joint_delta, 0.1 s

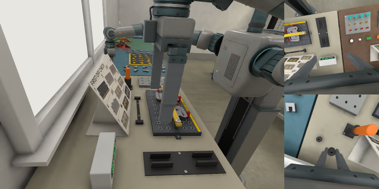R joints 98 33 -104 58 -79 85 -171, 770 -336 88, 0 0 -100, -26 97 0, 33. L joints 123 58 -101 92 108 -107 35, 570 430 313, 0 0 -100, 0 100 0, 128. Torso joints 687. Base. Camera 641 722 485, -9 -87 -49, -100 7 6

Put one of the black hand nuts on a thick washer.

R547495513503514555509467 B500500500
